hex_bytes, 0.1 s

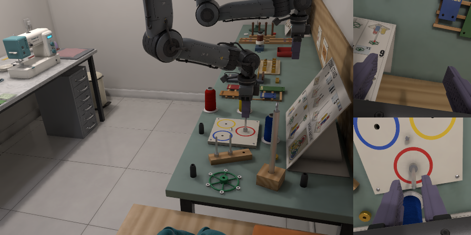R 231 585 1116, 1 100 0, 28 0 96, 28. L 471 425 1327, 0 100 0, 28 0 96, 94. Base. Camera 688, -3 47 88, 100 7 0

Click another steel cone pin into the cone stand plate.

81F77471A800800800B2C800800800800800800000800800800
